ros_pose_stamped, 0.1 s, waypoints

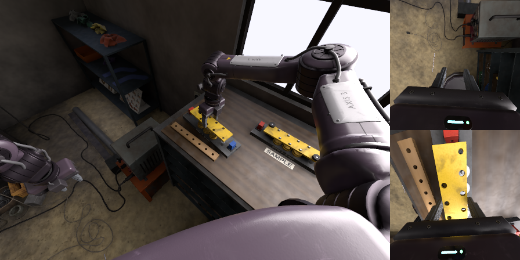R 569 -251 98, 0 0 -100, 36 -93 0, 60. L 450 325 109, 17 7 -98, 38 -92 0, 42. Base. Camera 129 -24 658, 58 -20 -79, -32 -95 0
right_pose: {position: {x: 0.5689, y: -0.2508, z: 0.0982}, orientation: {x: -0.983, y: -0.185, z: 0.001, w: 0.001}}
right_gripper: {position: 0.0601}
left_pose: {position: {x: 0.4499, y: 0.3252, z: 0.1094}, orientation: {x: -0.977, y: -0.194, z: -0.091, w: 0.019}}
left_gripper: {position: 0.0418}
base: {forward: 0.0000, left: 0.0000, turn_left: 0.000}

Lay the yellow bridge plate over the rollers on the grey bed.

right_pose: {position: {x: 0.5711, y: -0.2553, z: 0.0983}, orientation: {x: -0.982, y: -0.190, z: -0.001, w: 0.000}}
right_gripper: {position: 0.0500}
left_pose: {position: {x: 0.4496, y: 0.3253, z: 0.1095}, orientation: {x: -0.977, y: -0.194, z: -0.090, w: 0.019}}
base: {forward: 0.0000, left: 0.0001, turn_left: 0.001}
